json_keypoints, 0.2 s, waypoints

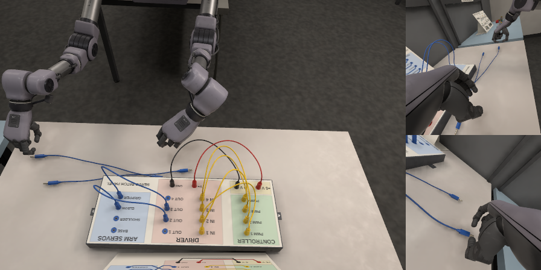R 707 -369 45, 1 -1 -100, 100 -9 1, 12, tips 16 27 109, 22 65 109, 5 44 74, -11 40 66, -27 37 60. L 693 90 108, -20 -22 -96, -68 74 -3, 31, tips 15 -24 125, 23 -70 125, 5 -70 125, -11 -40 66, -27 -38 59. Base. Camera 1241 177 839, -61 2 -79, -1 100 4
{"right": {"points": [706.5, -367.9, 164.9, 691.3, -367.2, 44.8, 723.1, -370.2, 45.0], "thumb": [15.6, 27.3, 108.5], "index": [22.5, 64.7, 109.4], "middle": [5.0, 43.7, 74.4], "ring": [-11.3, 40.2, 66.2], "little": [-27.0, 37.5, 59.8]}, "left": {"points": [716.8, 115.6, 222.3, 675.7, 108.3, 107.0, 710.2, 70.7, 108.3], "thumb": [15.0, -23.7, 124.7], "index": [22.5, -69.7, 125.1], "middle": [5.0, -69.8, 124.9], "ring": [-11.3, -40.1, 66.1], "little": [-27.1, -37.9, 59.1]}, "base": [0.0, 0.0, 0.000]}

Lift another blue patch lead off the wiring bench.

{"right": {"points": [707.3, -367.9, 164.7, 692.0, -367.2, 44.6, 723.8, -370.2, 44.8], "thumb": [15.3, 26.7, 108.2], "index": [22.5, 64.0, 109.1], "middle": [5.0, 43.7, 73.7], "ring": [-11.3, 40.9, 66.0], "little": [-27.0, 37.5, 60.0]}, "left": {"points": [716.6, 115.6, 222.4, 675.4, 108.5, 107.0, 710.2, 70.6, 108.4], "thumb": [15.3, -23.2, 123.9], "index": [22.4, -70.0, 125.1], "middle": [5.0, -69.9, 124.8], "ring": [-11.3, -40.0, 66.2], "little": [-26.9, -38.0, 59.1]}}
